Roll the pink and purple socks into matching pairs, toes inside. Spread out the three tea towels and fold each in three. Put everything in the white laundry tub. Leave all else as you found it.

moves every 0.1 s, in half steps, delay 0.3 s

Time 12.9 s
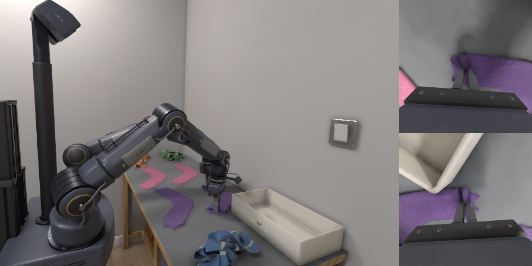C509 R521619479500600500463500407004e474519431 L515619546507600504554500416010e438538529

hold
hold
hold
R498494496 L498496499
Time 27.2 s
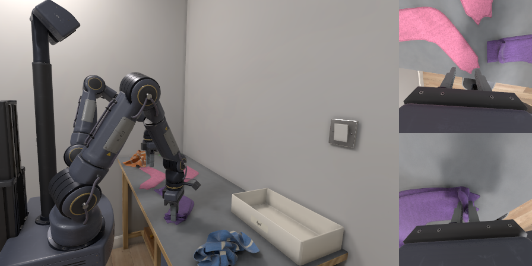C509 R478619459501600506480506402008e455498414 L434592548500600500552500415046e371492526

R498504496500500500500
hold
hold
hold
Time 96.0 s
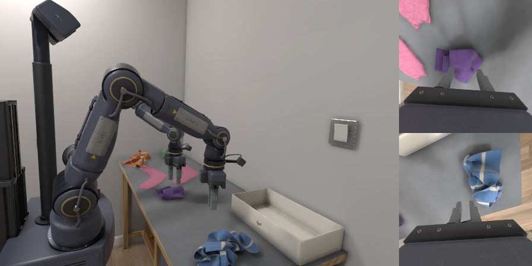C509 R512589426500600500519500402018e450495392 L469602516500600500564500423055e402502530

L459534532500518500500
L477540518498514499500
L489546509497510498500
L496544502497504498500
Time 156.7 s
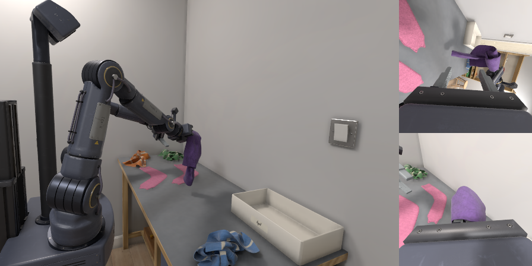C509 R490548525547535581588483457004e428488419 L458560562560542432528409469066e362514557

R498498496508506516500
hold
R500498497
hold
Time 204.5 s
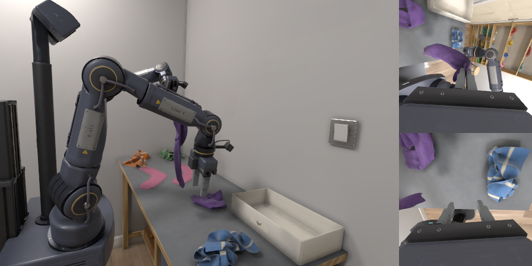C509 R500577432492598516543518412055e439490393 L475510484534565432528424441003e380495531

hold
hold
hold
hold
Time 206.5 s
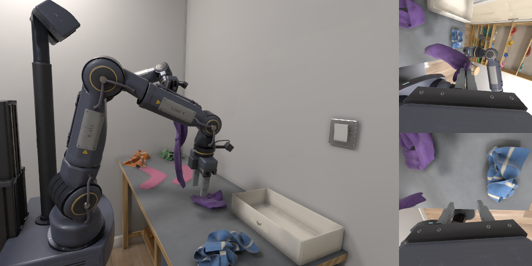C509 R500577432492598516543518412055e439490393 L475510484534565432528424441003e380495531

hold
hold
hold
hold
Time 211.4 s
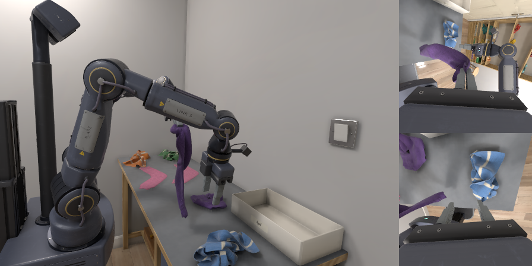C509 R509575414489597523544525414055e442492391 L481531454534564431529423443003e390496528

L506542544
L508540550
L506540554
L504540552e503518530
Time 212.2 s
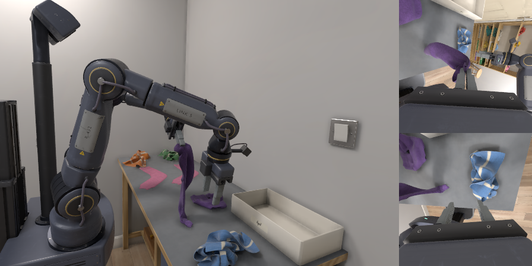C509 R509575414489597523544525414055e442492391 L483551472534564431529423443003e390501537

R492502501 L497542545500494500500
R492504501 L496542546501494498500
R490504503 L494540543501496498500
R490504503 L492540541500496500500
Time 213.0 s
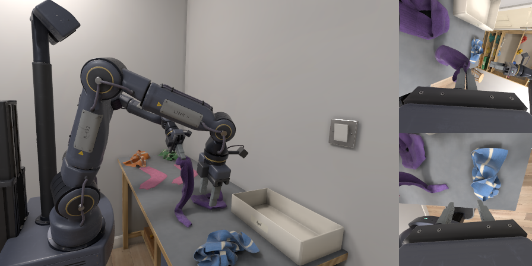C509 R507577415489597523544525414055e441491390 L483570491539564434533423445003e387506545

R487506511500508500500 L474540536500494500500
R486508512500508500500 L471538533500494500500
R484508515500508500500 L470540535500492500500
R483508517500508500500 L468540534500494500500
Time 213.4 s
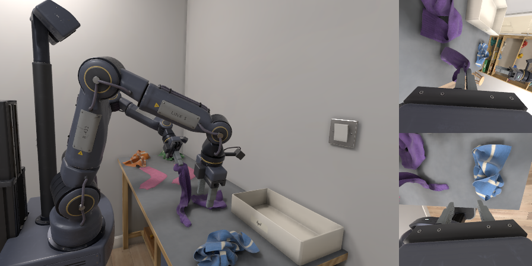C509 R504578417490597523540525412055e439491389 L479579500542564435535423447003e383508549

R484510518500508500500 L467540533500494500500
R484510518500506500500 L468538531500494500500
R485508517500506500500 L467538533500492500500
R485508514500508500500 L467540533500492500500
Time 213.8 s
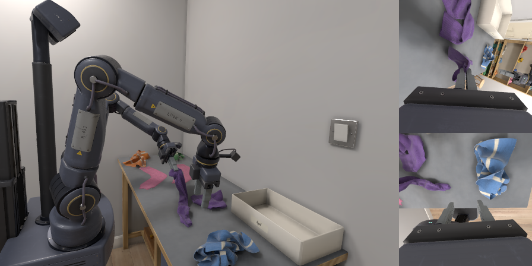C509 R501581420491597524535525410055e438490388 L472588508545564437538423448003e379510552

R485510514501508498500 L467540533500494500500
R485510514501508498500 L466538530498494499500
R486510512500508500500 L466538530498492499500
R485510511500508500500 L465538529498492499500
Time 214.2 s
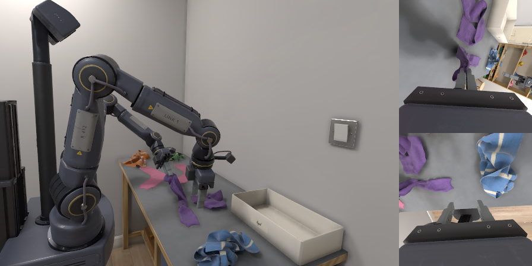C509 R498583424492597524530525408055e436490388 L465597515548564440540423451003e374513556

R485510511502508501500 L465538529498494499500
R487508511500508500500 L466536527498494499500
R490508507500506500500 L471530523498494499500
R491506506500504500500 L475522517e477522515
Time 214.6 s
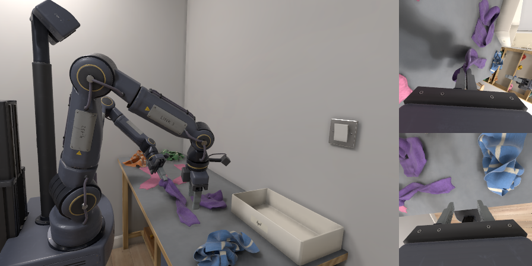C509 R495586427494597525524525406055e435490387 L458606522552562442542422454003e368518560

R493504503500504500500 L483514510500498500500e483516510
L492508504e492508504
R498500499 Le499502502
hold
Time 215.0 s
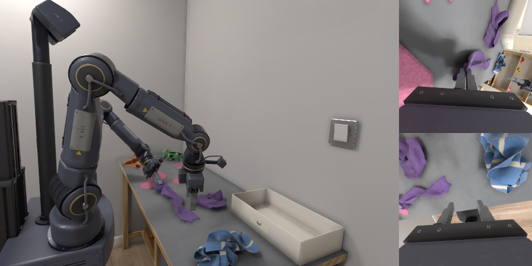C509 R493587429495597525520525405055e435490387 L452612526554561443543421456003e363523563

hold
hold
R499498502500494500484
R500498507498490499500
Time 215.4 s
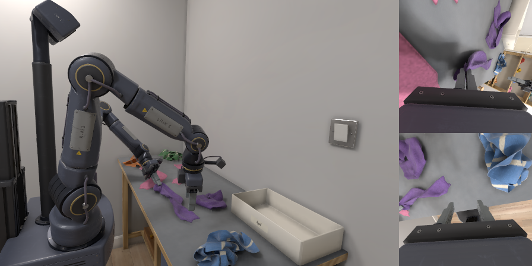C509 R493588429495597525519525405055e435490387 L452613527555562443543421456003e363523563

R499500512498482499500
R499502514497476498500 L498498499
R502502518498472496500
R501500523496468495500
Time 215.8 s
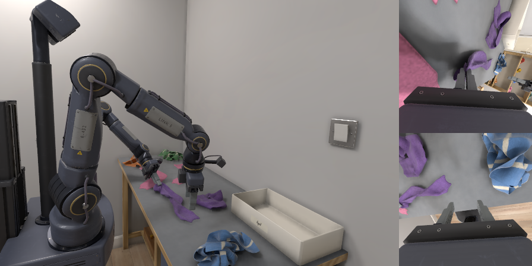C509 R493588430494597524527524407051e436490389 L452613527555562443543421456003e363523563

R499502522495468496500
R500504520495468496500
R502504518498468496500
R499504519498468496500
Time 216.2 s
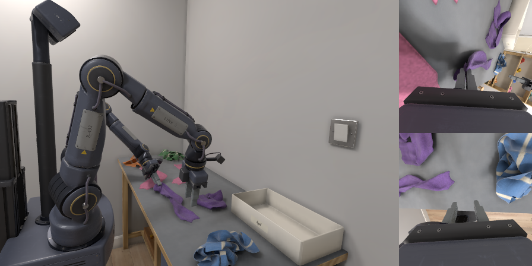C509 R494588435491598519548521415039e439490393 L452613527555562443543421456003e363523563

R499504519495470496500
R500504520495470496500
R500506520495468496500
R500506520497468498500
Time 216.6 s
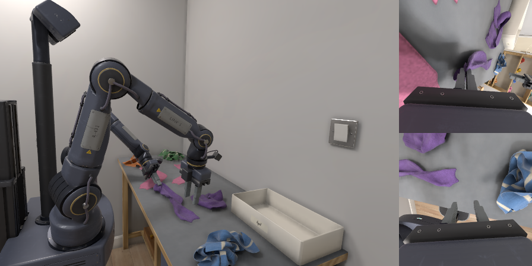C509 R494589440490599514568517428039e442491397 L452613527555562443543421456003e363523563

R500506520498468496500
R500506517496468495500
R499506519495468496500
R500508520495468496500
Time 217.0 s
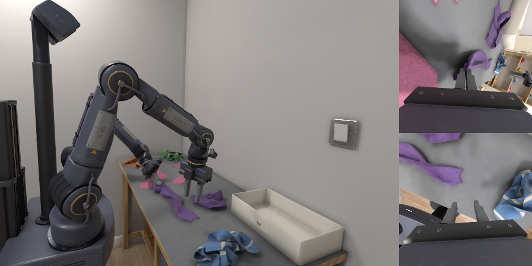C509 R494591444490599508583513446039e445492401 L452613527555562443543421456003e363523563

R500508520498468496500
R500508520500468497500
R499508519500468497500
R500510520501468496500
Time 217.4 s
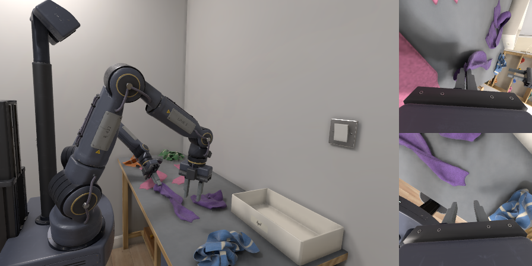C509 R495593449491600503594509468039e448493405 L452613527555562443543421456003e363523563

R500512520501468496500
R499514519502468497500
R499516519502468497500
R499518519500468497500
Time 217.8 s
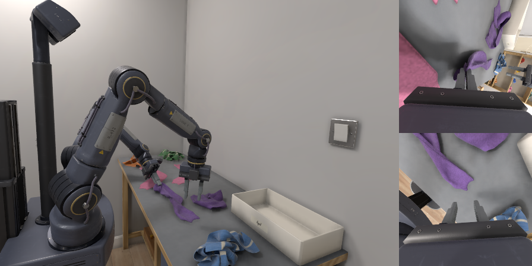C509 R495595454493600501599507492039e450494408 L452613527555562443543421456003e363523563

R500518520500470497500
R500518520502468497500
R499520519502468497500e509508521
R498522520501468496500
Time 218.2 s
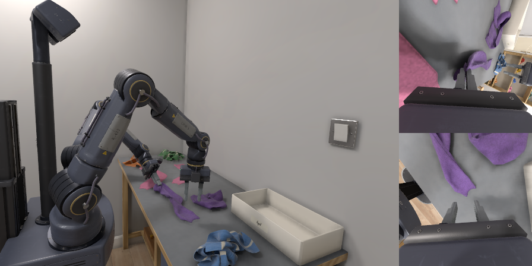C509 R495600459495600500598504519039e453496412 L452613527555562443543421456003e363523563

R498522520501468496500
R499522519501468498500
R498520516501470498500
R498518516500474497500
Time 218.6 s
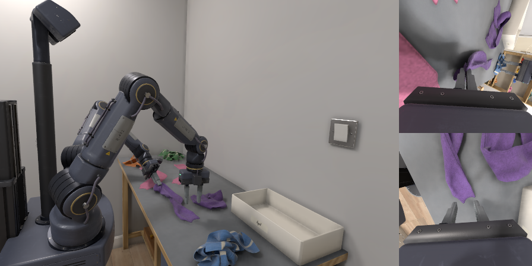C509 R495604463498600500592502540039e455498416 L452613527555562443543421456003e363523563

R499514512500480497500
R500510507501486498500
hold
hold
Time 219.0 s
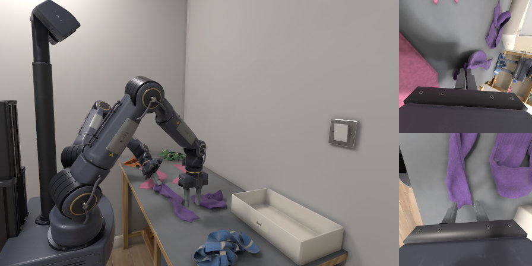C509 R495608467499600499582501557039e458500419 L452613527555562443543421456003e363523563

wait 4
R500498497
hold
hold
hold
R499518502
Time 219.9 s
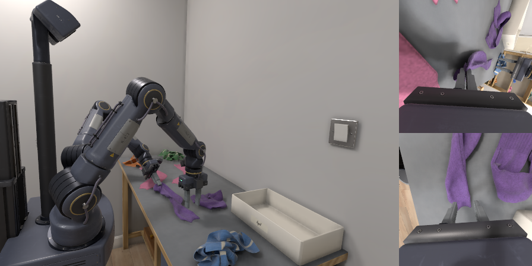C509 R495609467500600500581501559039e458501419 L452613527555562443543421456003e363523563

R498538506
R500546507501500498500
R498540506
R498524503
R500506500
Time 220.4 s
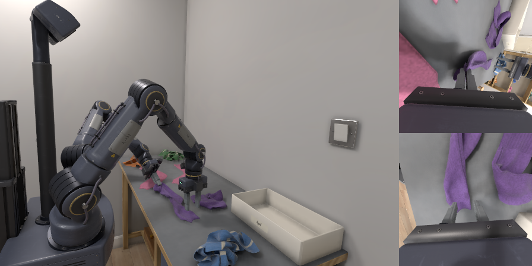C509 R495614468500600500580501559039e461503422 L452613527555562443543421456003e363523563

hold
hold
hold
R498500499
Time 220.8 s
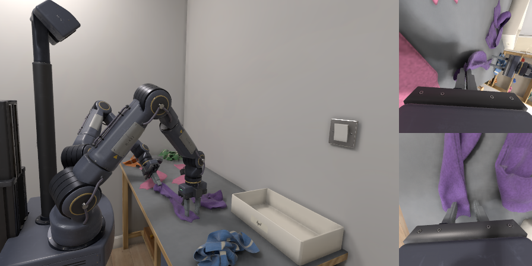C509 R495619469500600500581500559039e462505424 L452613527555562443543421456003e363523563

R498502499
R498504499
R500504497
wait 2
R500502497500500500461
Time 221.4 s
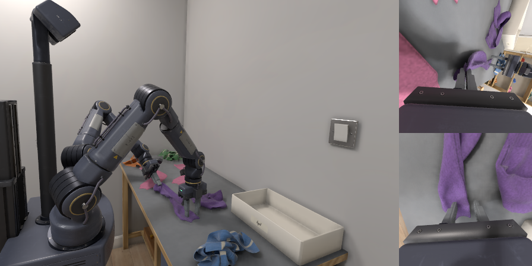C509 R495619469500600500581500559039e462505424 L452613527555561443543421456003e363523563

hold
hold
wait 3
R500502500
hold
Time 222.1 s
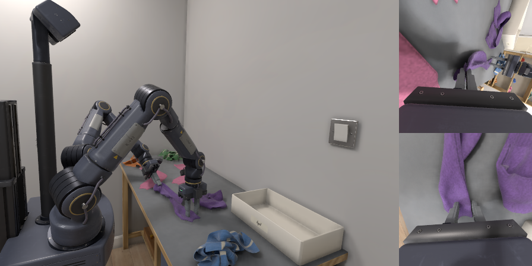C509 R495619469500600500581500559015e462505424 L452613527555561443543421456003e363523563

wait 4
R498504499
hold
hold
R500502500
hold
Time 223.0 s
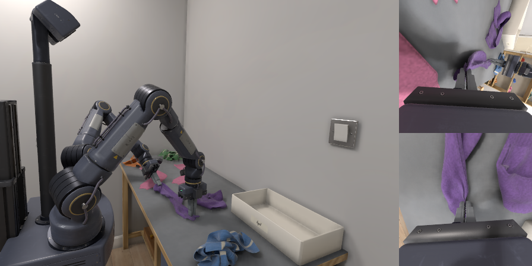C509 R495619469500600500581500559003e462505424 L452613527555561443543421456003e363523563

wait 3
R498494499
R497484500
R496470502503504500500
R496458502503506500500
R496450499500508500500
R495446496501512498500
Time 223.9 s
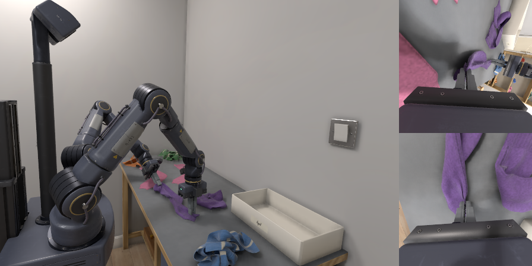C509 R494616469500600500581500558003e461504423 L452613527555561443543421456003e363523563

R493440493504518495500
R491438489504524491500
R488452486505526489500
R486468482504528488500
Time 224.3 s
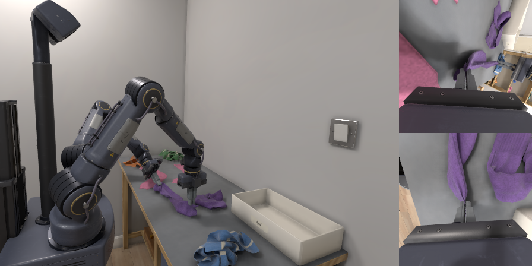C509 R493604469502600502586497551003e455498417 L452613527555561443543421456003e363523563

R480488476505528484500
R475504470506526482500
R470512466506524482500
R469518465504526481500
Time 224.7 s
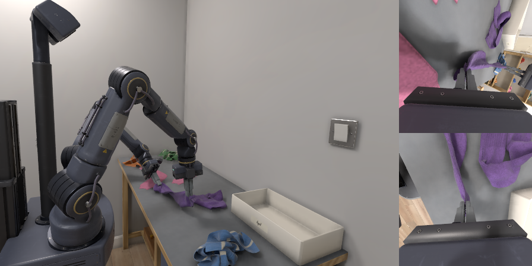C509 R490597465513599504594487532003e446493412 L452613527555561443543421456003e363523563

R468522469504522478500
R469526475503518475500
R469530478503516475500
R471536479502514474500e435498576
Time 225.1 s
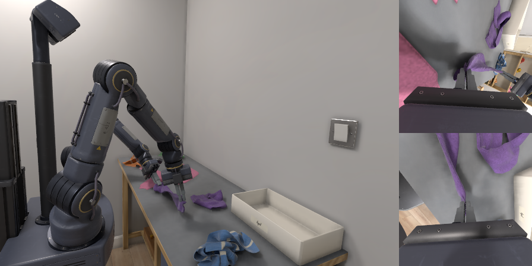C509 R484601459528596504595471514003e437489410 L452613527555561443543421456003e363523563

R471538482502512474500e413510607
R472538484502512474500e381530634
R475534487502510477500e357556643
R478530489502508480500
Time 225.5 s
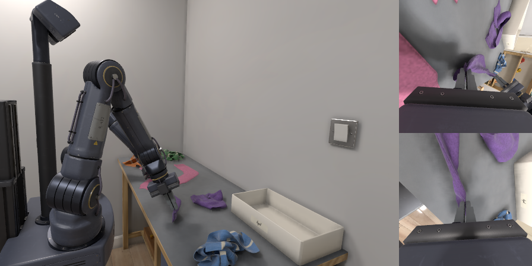C509 R477609455546589502589454505003e423489425 L452613527555562443543421456003e363523563

R484522491502506484500
R490516493499504487500
R495510496500502493500
hold
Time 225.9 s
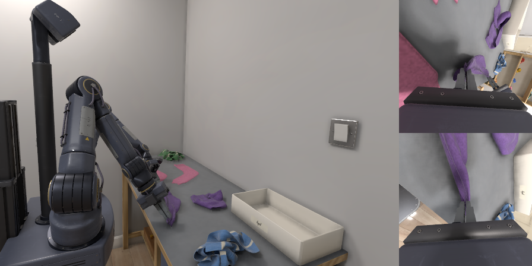C509 R473616453559580499580441499003e391506454 L452613527555561443543421456003e363523563

hold
hold
L505488494500498500540
L509478487500500500540
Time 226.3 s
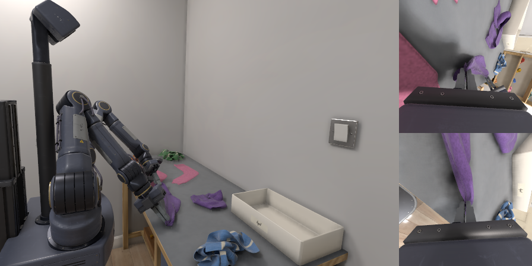C509 R472617452562579499579438499003e384512458 L452613527555561443543421456003e363523563

L511478485500500500540
L507484490500500500535
L505490494
hold
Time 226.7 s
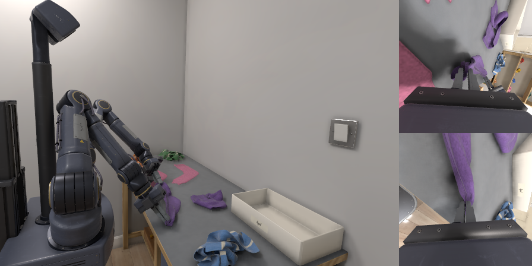C509 R472617452562579499579438499003e384512458 L453610525555562443543421456025e364521562

hold
hold
hold
hold
hold
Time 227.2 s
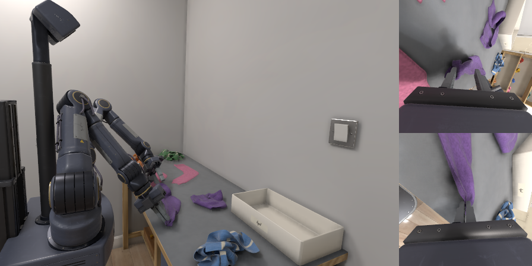C509 R472617452562579499579438499003e384512458 L454608525555561443543421456043e364520561

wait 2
R503486502 L487496511502502501500
R509472509501496498500 L476490527505504504500
R515458516502492501500 L472484539509506504500
R520448520500490500500 L472478539510508507500
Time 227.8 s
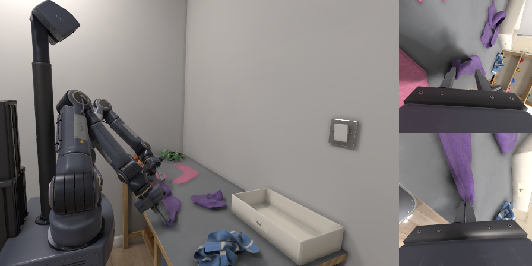C509 R472617452562579498579438499003e386510456 L454608525554561443543421456046e363519561

R526450522502486501500 L487470525516510512500
R528454523500482503500 L501464513523512516500
R531460522500482503500 L515456503526514519500
R532464523500482503500 L525448503526514519500
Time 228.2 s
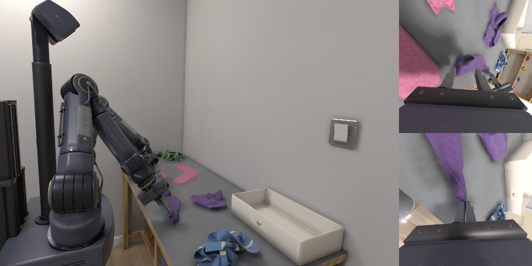C509 R476607456561579503579439503003e403494438 L448605533549568445544426449046e362512554

R531470522499482502500 L537442500524512518500
R530476519499482502500 L546442494523512516500
R525484516500484503500 L544450490519510514500
R519490511500490503500 L535462489513506509500
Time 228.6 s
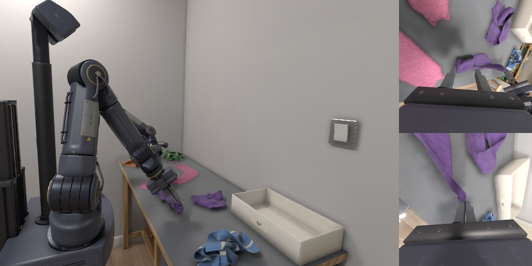C509 R483599462558581511579441514003e417488423 L452595535533583455547444432046e369503545

R509494504 L519478491506504505500
R502498501500498500500 L505492496
hold
hold
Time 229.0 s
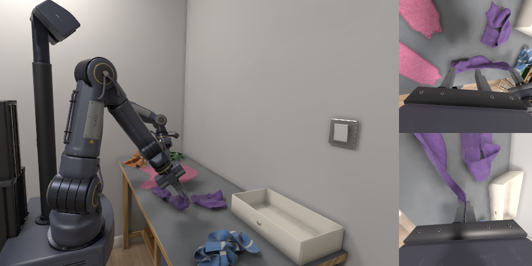C509 R488596465555582516579443522003e423487419 L461585533523590464547457423046e376502543

hold
R500498497
R503500500500498500500
R509502504500494500500
R517508510500490500500
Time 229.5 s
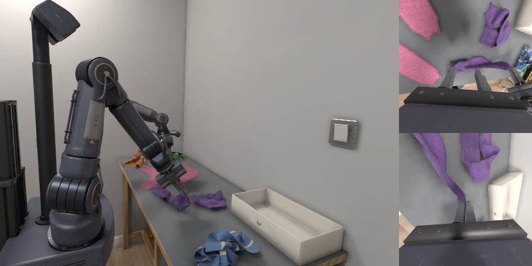C509 R488596465555582516579443523003e423487419 L461585533522591464547458423046e376502543

R525516516500486500500
R524526518500484500500
R512536514500486500500
R501538508
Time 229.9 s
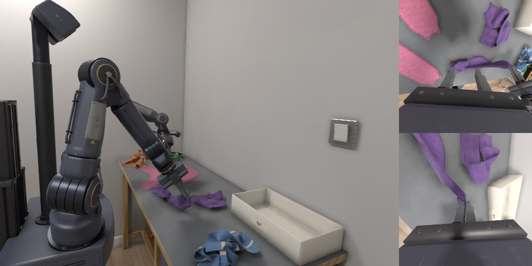C509 R491598467554582519577443527003e426489422 L461585533522591464547458423046e376502543

R492532501500502500500
R480522490500512500500
R465512477500520500500
R452506470500524500500
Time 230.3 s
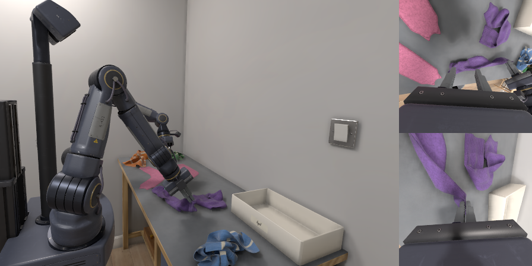C509 R494606470552582523575443533003e421494439 L461585533522591464547458423046e376502543

R449508471500524500500
R454510472498524499500
R460510476498522499500
R465510480500520500500
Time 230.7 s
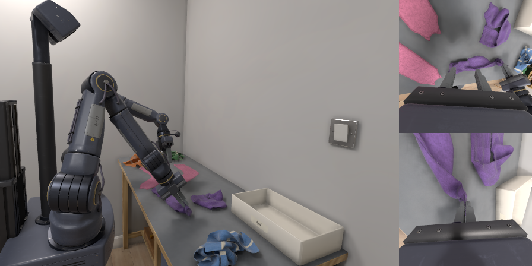C509 R485608466555582515579443521003e409496444 L461585533522591464547458423046e376502543

R475508484502514501500
R484504491502508501500
hold
R500500497500502500500
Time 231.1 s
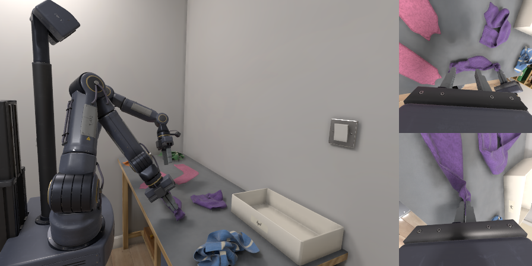C509 R477611461557582506581442509003e402498445 L461585533522591464547457423046e376502543

hold
hold
R498498499
R496500495500502500500
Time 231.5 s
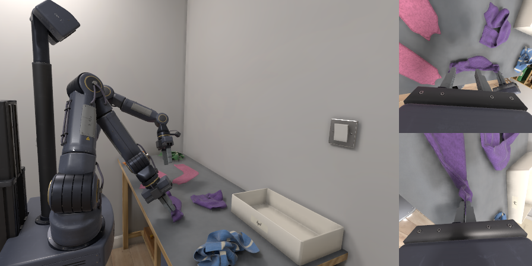C509 R476611460557582504582443506003e402498445 L461585533522591464547457423046e376502543

R489502487500506503500
R481504482500512503500
R476508475499518504500
R473514473501520506500
R472518474501518508500
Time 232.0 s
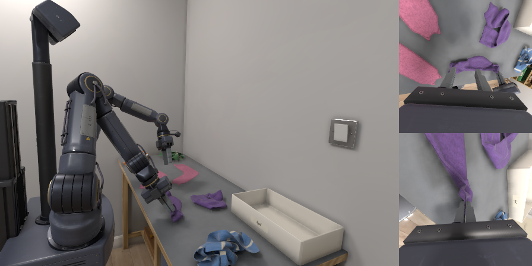C509 R475611459556582502582443504003e402497444 L461585533522591464547457423046e376502543

R474518478501516508500
R478516482501514508500
R485512487501510506500
R492506494500504503500
